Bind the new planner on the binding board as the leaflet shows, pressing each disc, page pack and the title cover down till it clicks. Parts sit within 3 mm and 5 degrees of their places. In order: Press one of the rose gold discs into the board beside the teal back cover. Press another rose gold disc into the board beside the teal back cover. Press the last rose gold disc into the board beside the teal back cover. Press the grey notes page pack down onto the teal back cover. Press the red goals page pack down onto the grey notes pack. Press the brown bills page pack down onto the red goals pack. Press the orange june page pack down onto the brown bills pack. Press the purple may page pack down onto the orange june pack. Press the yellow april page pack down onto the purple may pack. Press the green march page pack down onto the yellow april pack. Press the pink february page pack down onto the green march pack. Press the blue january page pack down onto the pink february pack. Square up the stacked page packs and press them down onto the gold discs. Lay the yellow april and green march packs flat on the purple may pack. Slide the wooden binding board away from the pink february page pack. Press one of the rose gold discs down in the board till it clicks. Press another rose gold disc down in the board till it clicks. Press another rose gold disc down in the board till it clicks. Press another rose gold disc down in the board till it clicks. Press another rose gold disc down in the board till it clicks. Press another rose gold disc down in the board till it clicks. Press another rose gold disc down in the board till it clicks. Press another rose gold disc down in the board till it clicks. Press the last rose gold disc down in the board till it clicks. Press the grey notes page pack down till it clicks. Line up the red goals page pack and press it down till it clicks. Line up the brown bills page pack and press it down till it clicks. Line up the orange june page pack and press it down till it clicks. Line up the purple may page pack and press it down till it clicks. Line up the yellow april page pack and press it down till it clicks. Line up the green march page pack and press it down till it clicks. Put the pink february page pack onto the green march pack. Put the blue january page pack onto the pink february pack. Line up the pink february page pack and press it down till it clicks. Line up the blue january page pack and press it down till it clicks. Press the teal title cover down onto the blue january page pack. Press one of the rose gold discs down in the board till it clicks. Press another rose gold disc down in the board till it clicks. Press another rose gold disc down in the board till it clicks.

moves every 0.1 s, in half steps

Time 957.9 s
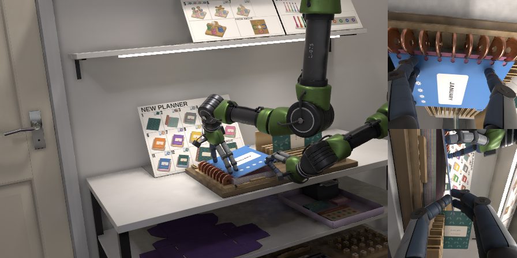C512 R559606602443498582487401489000t500491645i512504646m488504646e664554576 L519608616524597510462500592126t500572646i512428646m488429647e578556538

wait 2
Rt500513494i500488494m500486493
Rt500501500i500499500m500499500
Rt500499500i500501500m500501500
Rt500498500i500503500m500503500 Lt500500499
Rt500497499i500503499m500503499
Li500501501
Rt500497500i500502500m500502500
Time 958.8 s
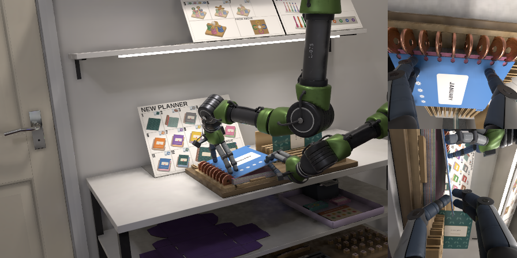C512 R559606602443498582487401489004t500488644i512508646m488509646e664554576 L519608616524597509462500592126t500572645i512428647m488429647e578556538

hold
Lt500500501
Rt500498501
R504500495t500498501 Li500502500
R508500488
R510502483t500498500 L504502500
R510504483 L504502500498500499500
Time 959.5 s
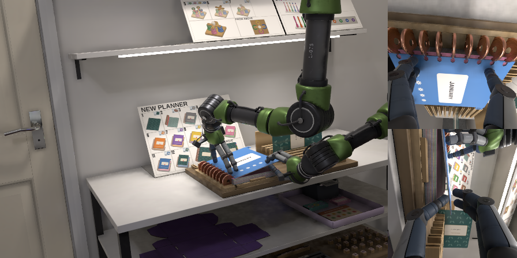C512 R560606600443498582487401489007t500484646i512509646m488509646e664554576 L519608616524597509462500592126t500572646i512428646m488429647e578556538

R509508486
R507510490t500502500
R504510491 L504502500
R503508493500500500500t500503499
R503506495 L504500500498500499500
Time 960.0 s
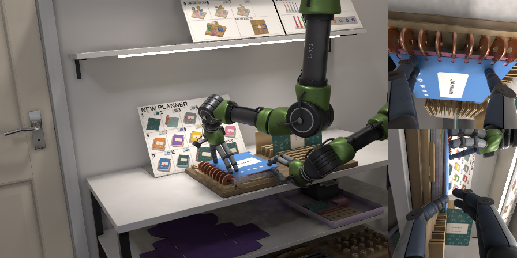C512 R561608598443498582487401489007t500485645i512509646m488509646e664554575 L519609616524597509462501592126t500573646i512429646m488429647e577556538

R503506497
R503506497 L504500500
R503506497t500502500
R505504494 L504496500
R508504488 L503492499i500501501
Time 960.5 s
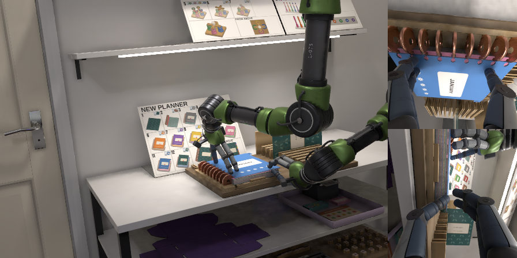C512 R561610597443498582487401489005t500487645i512509646m488509646e663554574 L519609616525597508462502592126t500573646i512429646m488429647e577556538

R513500477 L503486499
R519494463i500503500m500503500 L503482499i500499500
R520490461t500499500 L503482499
R514492474t500499501
Ri500502501
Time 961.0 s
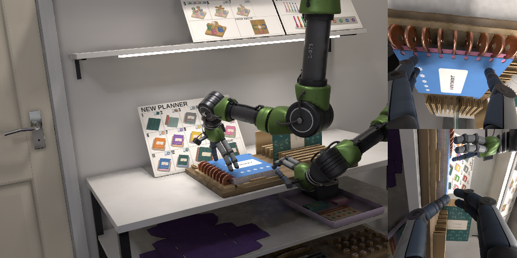C512 R564609591443498582487401489007t500487645i512511646m488512646e664554573 L520606616525597508462502592126t500573646i512429647m488429647e577556538

L502496501
hold
hold
R503498499 L503498499
R503496499498500499500t500496500i500504500m500504501 L501496498499502502500
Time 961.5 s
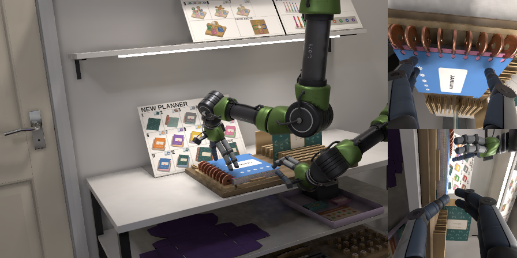C512 R564609591443498582487401489009t500486646i512513647m488512646e664554573 L519606616525597508462502592126t500573646i512429647m488429647e577556538

R507490508494498495500t500491500i500509500m500509501 L491480500498502504500
R512480521484496491500 L475464511498500508500
R519468535476494485500m500506500 L454464538497500521500
R524460544469492481500 L439478566494500532500
R521464554464490479500 L436498583493502539500
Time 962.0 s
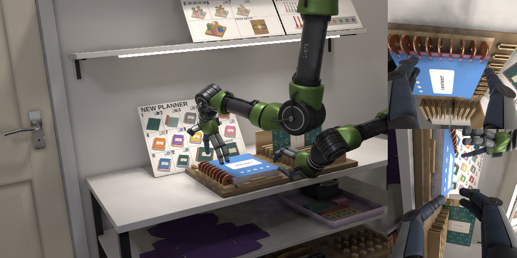C512 R566604597441516579478403503026t500478646i512521647m488521647e673555578 L511601623512599505462500593126t500573646i512429647m488429647e573555542

R513470563463488481500 L440510578494502537500
R504480572463488481500 L461522552497502525500
R496488575463488481500 L479526526
R494494581464490479500 L496520505500500504500
R491496582464490479500 L501510498
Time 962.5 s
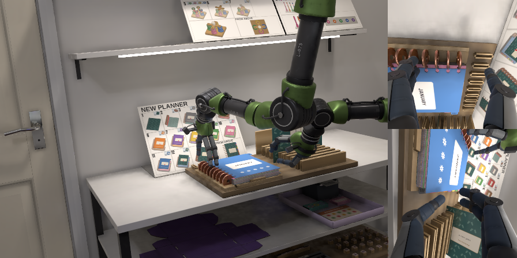C512 R567602613440546565462412528027t500478646i512522647m488521647e680556581 L504605632499600503464497593126t500573646i512429647m488429647e568553549

R490496584464490479500
R489498585465490480500
R481502588472492485500
R474506589481494489500
R464510592
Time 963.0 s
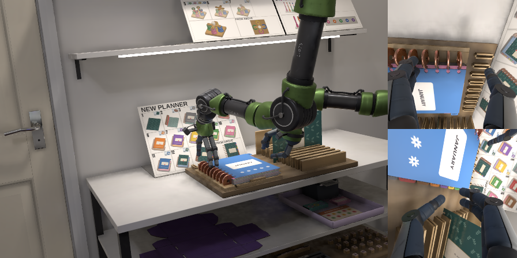C512 R563603631443566549450425543027t500477646i512522647m488521647e670555585 L504606632499600503463497593126t500573646i512429647m488429647e569553549

R464512589
R465518576
R471524559500500500500
R479526541
R486522526
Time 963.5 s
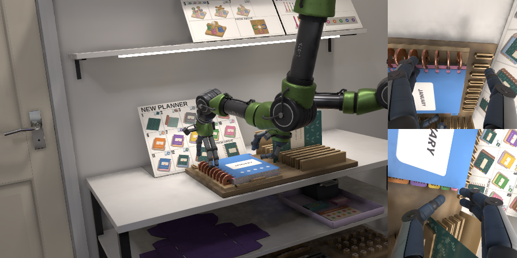C512 R556608645443567548449425543027t500477646i512522647m488521647e658552591 L504606632499600503463497593126t500573646i512429647m488429647e569553549

R493514515
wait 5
L501498498
hold
hold
R496504500 L500498500
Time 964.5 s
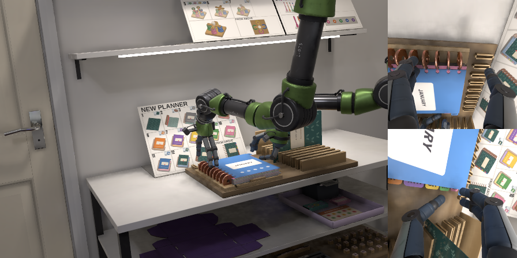C512 R555609647443567548449425543027t500477646i512522647m488521647e657552592 L504606631499600503463497593126t500573646i512429647m488429647e569553549

R488508501
R483508503
R481504502
R487502499
R491500496
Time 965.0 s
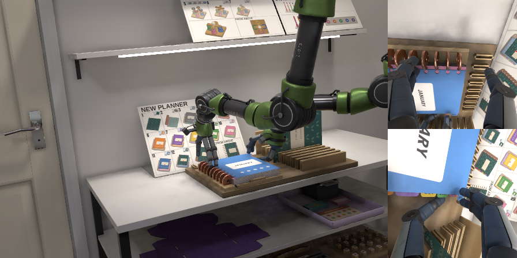C512 R551611647443567548449425543027t500477646i512522647m488521647e653550594 L503606632499600503463497593126t500573646i512429647m488429647e568553549

R495498496498500499500
R497496497
R499494497
R501492498 L503498499
R501490498
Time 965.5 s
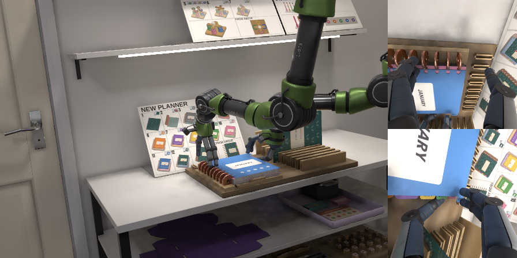C512 R551610647444567548449426544028t500476646i512522647m488521647e652550594 L503606632499600503463497593126t500573646i512429647m488429647e568553549

R501490498
Rt500503499
hold
hold
R503500499t500505499
R503504499t500505499
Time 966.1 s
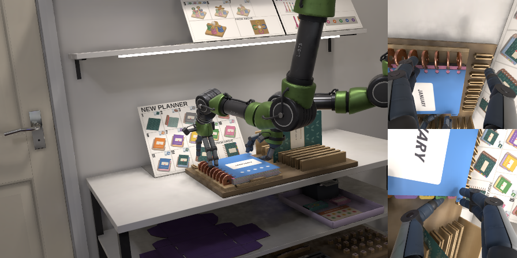C512 R550610647443567548449426544029t500475646i512522647m488521647e652550594 L503606632499600503463497593126t500573646i512429647m488429647e569553549

R504506500t500505498
R505506503503500499500t500505498
R506504507510496493500
R505500513517492486500t500504499
R499498517524488480500
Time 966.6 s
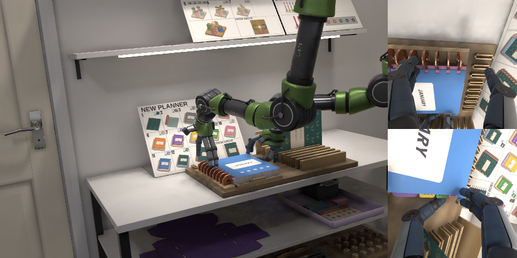C512 R551611648444567550446426539024t500480645i512522647m488521647e652550594 L503606632499600503463497593126t500573646i512429647m488429647e569553549

R491498520528488478500t500501500
R483496518527488479500t500497501
R481496513522490481500
R481496507514494489500
R487498500
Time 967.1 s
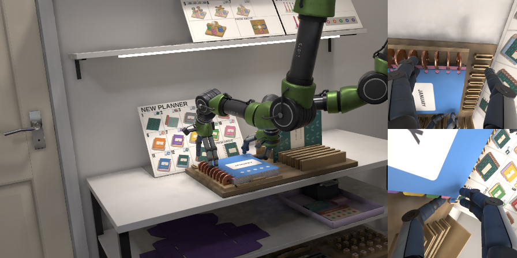C512 R548610652450565557433429522026t500478645i512522647m488521647e644547595 L503606632499600503463497593126t500573646i512429647m488429647e568553549

R492498498
R494498495
R497496497500500500500
R499494497
R501490498
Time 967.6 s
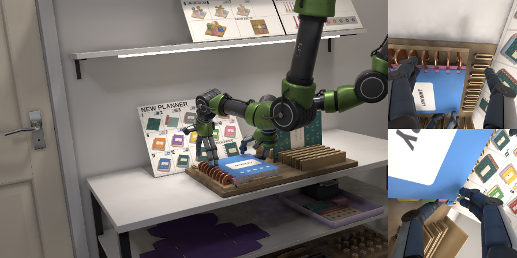C512 R546610651450565557432430521027t500477646i512522647m488521647e642546595 L503606632499600503463497593126t500573646i512429647m488429647e569553549

R501488498
R501488498
R503492499
hold
R504496500
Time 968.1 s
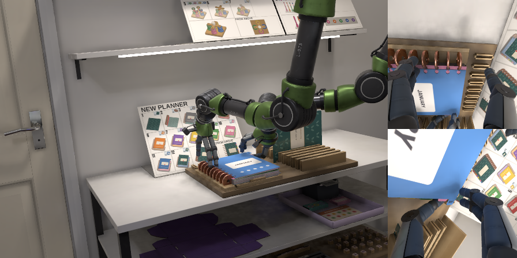C512 R546609651450565557432430521027t500477646i512522647m488521647e642546595 L503606632499600503463497593126t500573646i512429647m488429647e569553549

hold
Rt500502500
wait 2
R504498500
R506498501
R506500501
R504502500t500501499
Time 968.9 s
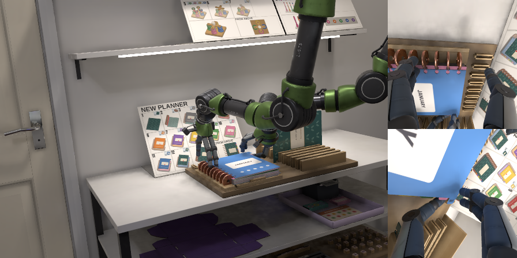C512 R547609652450565557432430521026t500478646i512522647m488521647e643546595 L503606632499600503463497593126t500573646i512429647m488429647e569553549

R504504500
R503504499t500500499
R503504499
R503506499
R506504501
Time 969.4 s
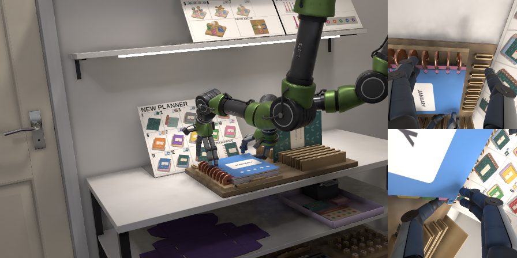C512 R547610652450565557432430521026t500478645i512522647m488521647e643546595 L503606632499600503463497593126t500573646i512429647m488429647e569553549

R508502502
R515500500t500500501
R521498498
R521498498
hold
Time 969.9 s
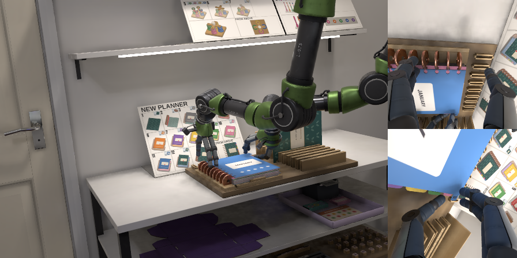C512 R550610652450565557432430521026t500478646i512522647m488521647e645547594 L503606632499600503463497593126t500573646i512429647m488429647e569553549

hold
hold
R507498494492504507500 L510504502
R514496489483508514500 L517510506
R523496484475512521500
R526492481470514526500
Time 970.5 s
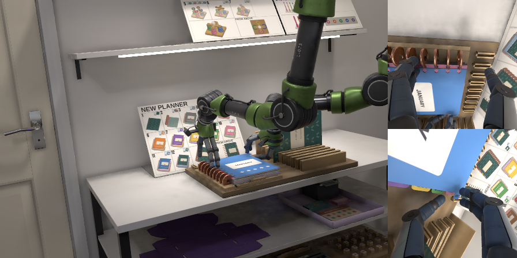C512 R551610650448566554438427529026t500478646i512522647m488521647e649549594 L505607632499600503463497593126t500573646i512429647m488429647e569553549

R524482482474512523500
R518472484478510519500
R510464483 L503498499
R503462475
R497472454
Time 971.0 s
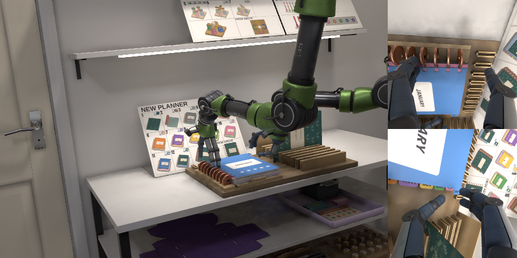C512 R554605646443567548449426543026t500478646i512522647m488521647e656551592 L505607632499600503463497593126t500573646i512429647m488429647e569553549

R493482435
R490492421 L503498499
R490496421
R493504439
R495512463
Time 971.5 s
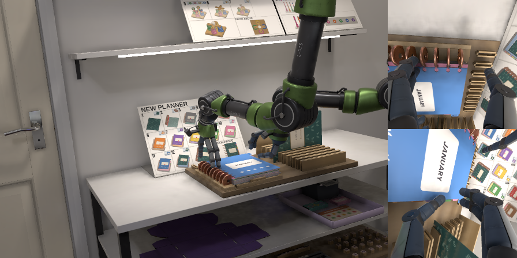C512 R552603632443567548449426543026t500478646i512522647m488521647e658552588 L505607632499600503463497593126t500573646i512429647m488429647e569553549

R496514485 L502502501
R498514495 L502506501
R501510498 L503508499502500501500
R503510499 L503508497504500502500
R503512497501500503500t500498500 L504512495
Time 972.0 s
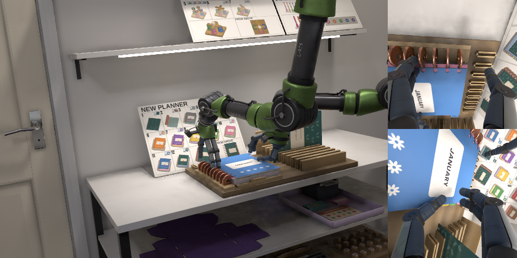C512 R551605630443567548449426543024t500480645i512522647m488521647e657552588 L505608633498600504463496593126t500573646i512429647m488428647e569553549

R503514499 L504516495504500502500m500501500
R503514499t500495501
R502514501t500493502
Rt500491503
Rt500490503 Lm500502501
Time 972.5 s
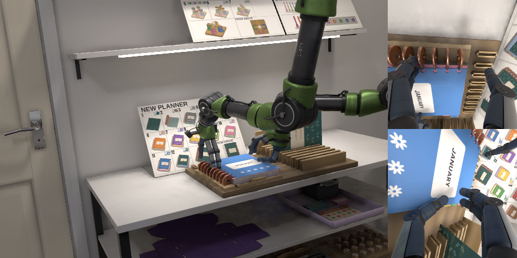C512 R552607630443566549450425543020t500484643i512522647m488521647e658552588 L506608633498600504463496593126t500573646i512429647m488427646e569553549

Rt500488504 L503514495m500503501
Rt500486504
Rt500485505 Lm500504501
R500510500t500484505 L503512495505500504500
Rt500483504 Lm500504502
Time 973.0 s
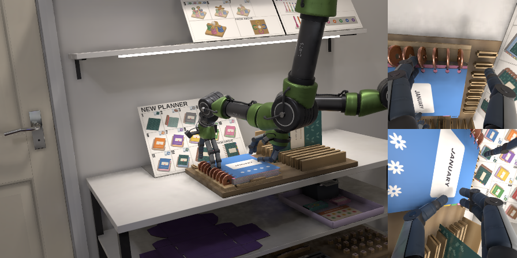C512 R552606630443566549450425543021t500483644i512522647m488521647e658552588 L506609633498600503463496593126t500573646i512429647m488427645e569553549

Rt500483504 Lm500505502
Rt500482504
R500512500t500481504 Lm500505503
R500506500t500480504 L502508496504500502500
R500502500t500479504 L502502496502500501500m500506503
R500498500499500497500t500479504 L502500496
